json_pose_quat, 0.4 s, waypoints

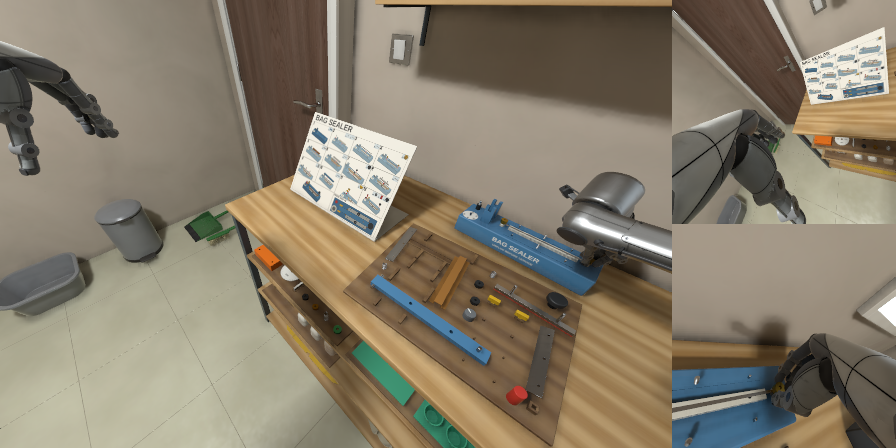R 612 -599 84, 1 -3 -100, 10 -99 3, 8, tips 16 36 135, 25 65 134, 6 56 134, -11 46 61. L 472 400 414, 0 0 -100, -100 0 0, 104, tips 9 10 133, 25 -112 135, 6 -113 135, -11 -113 131. Base. Camera 137 6 569, 76 5 -65, 6 -100 0
{"right": {"position": [0.612, -0.599, 0.084], "rotation": [0.014, 0.999, 0.049, 0.005], "gripper": 0.008, "thumb": [0.016, 0.036, 0.135], "index": [0.025, 0.065, 0.134], "middle": [0.006, 0.056, 0.134], "ring": [-0.011, 0.046, 0.061]}, "left": {"position": [0.472, 0.400, 0.414], "rotation": [0.000, 0.707, -0.707, -0.001], "gripper": 0.104, "thumb": [0.009, 0.010, 0.133], "index": [0.025, -0.112, 0.135], "middle": [0.006, -0.113, 0.135], "ring": [-0.011, -0.113, 0.131]}, "base": [0.000, 0.000, 0.000]}

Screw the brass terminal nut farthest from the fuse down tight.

{"right": {"position": [0.614, -0.597, 0.085], "rotation": [0.019, 0.994, -0.106, -0.005], "gripper": 0.000, "thumb": [0.018, 0.052, 0.130], "index": [0.025, 0.063, 0.134], "middle": [0.006, 0.054, 0.133], "ring": [-0.011, 0.045, 0.061]}, "left": {"position": [0.473, 0.399, 0.413]}}
